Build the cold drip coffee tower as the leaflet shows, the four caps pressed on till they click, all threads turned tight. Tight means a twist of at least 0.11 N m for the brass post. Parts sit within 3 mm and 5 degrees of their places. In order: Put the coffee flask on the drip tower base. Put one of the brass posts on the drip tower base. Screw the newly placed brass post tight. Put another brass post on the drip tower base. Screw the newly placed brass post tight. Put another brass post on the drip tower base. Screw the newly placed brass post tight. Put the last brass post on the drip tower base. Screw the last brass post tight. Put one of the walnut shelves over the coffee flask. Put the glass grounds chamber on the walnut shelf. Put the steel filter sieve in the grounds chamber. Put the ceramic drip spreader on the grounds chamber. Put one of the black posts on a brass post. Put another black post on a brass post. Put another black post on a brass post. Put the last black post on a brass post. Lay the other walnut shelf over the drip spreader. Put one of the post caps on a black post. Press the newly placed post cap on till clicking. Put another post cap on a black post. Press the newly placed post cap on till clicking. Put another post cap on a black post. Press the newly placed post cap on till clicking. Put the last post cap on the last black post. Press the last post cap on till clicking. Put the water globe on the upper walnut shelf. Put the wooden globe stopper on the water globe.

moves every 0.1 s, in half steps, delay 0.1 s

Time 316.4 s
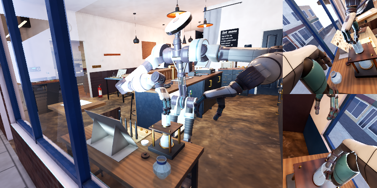C513 R535588484500600495505495400006t522545652i533572653m509571654e455558595 L577573424474596505594526480068t521486653i534398655m509398654e706506474

R500494500t500503500i500499500
R495478503500502500500t499496502i500501501m500503501
R483462508500504500500
R455460519502510501500i500501500
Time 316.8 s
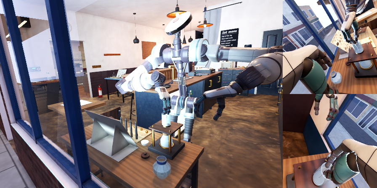C513 R535585485500600495505495400004t522547652i533572654m509571654e454557595 L577573424474596505594526480068t521486653i534398655m509398654e706506474

R427468530502516499500t500498500e465472544
R413486538502520499500t500495500i500504500m500504500e463478565
R412506540502520501500t500492500i500508500m500508500e470486572
R419532536502518501500t500490500i500510500m500510500
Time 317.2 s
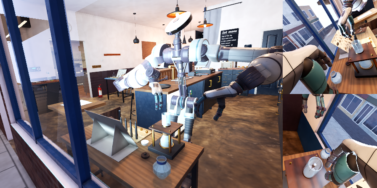C513 R521579490500600496494496400012t521542653i533574654m509574655e448552604 L577573424474596505594526480068t521486653i534398655m509398654e706506474

R429556530502516501500t500489500i500511500m500511500
R439572527502516501500t500489500i500511500m500511500
R446578522502514501500t500489500i500511500m500511500
R455586519502510501500t500489500i500511500m500511500e505518551
